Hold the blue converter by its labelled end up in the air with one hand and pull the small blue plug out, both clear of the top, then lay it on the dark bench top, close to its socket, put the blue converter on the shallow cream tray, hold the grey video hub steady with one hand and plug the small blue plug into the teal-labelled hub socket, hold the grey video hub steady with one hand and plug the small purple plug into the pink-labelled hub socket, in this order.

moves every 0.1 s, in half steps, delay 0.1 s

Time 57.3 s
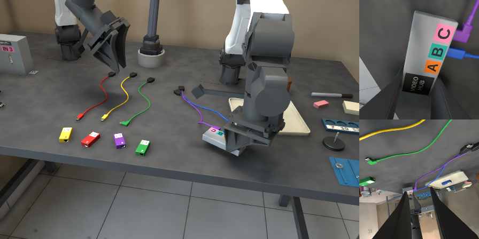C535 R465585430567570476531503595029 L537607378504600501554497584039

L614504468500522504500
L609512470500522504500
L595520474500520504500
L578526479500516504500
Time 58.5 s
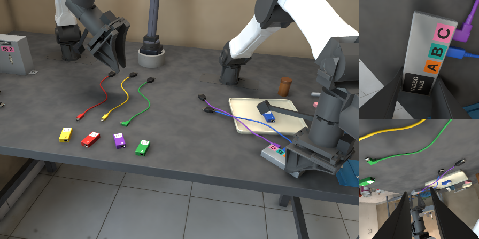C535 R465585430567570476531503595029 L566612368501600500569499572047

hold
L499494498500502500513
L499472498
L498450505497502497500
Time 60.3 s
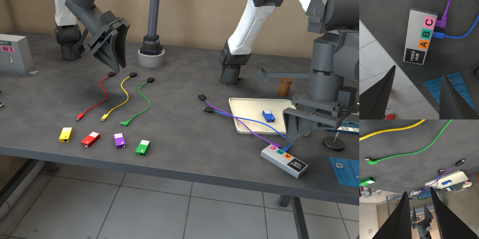C535 R465585430567570476531503595029 L565593372511599489570500572060

done
